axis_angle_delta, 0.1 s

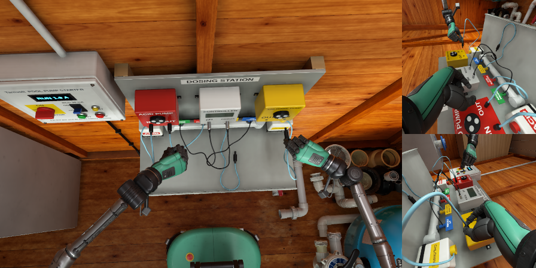R 554 -246 191, 73 34 -59, 4 84 54, 0, tips 14 37 124, 17 54 125, 7 45 64, -10 43 57, -22 42 52. L 523 145 260, 78 0 -63, 0 100 0, 10, tips 15 -29 124, 15 -65 125, 6 -43 74, -10 -40 66, -21 -39 59. Camera 333 77 1156, 26 -2 -97, -4 -100 1

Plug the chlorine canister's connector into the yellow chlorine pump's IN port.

right position: 1.7 0.0 0.8; rotation: 0.99 0.07 0.12 2.7; thumb: 0.2 1.1 -0.3; index: 0.1 -1.0 -0.4; middle: 0.0 0.0 -0.1; ring: 0.0 0.0 0.0; little: 0.0 0.0 0.0
left position: 0.1 0.0 -0.1; rotation: -0.16 0.98 -0.14 0.1; gripper: 1.1; thumb: 0.0 0.0 0.0; index: 0.0 0.0 0.0; middle: 0.0 0.0 0.0; ring: 0.0 0.0 0.0; little: 0.0 0.0 0.0
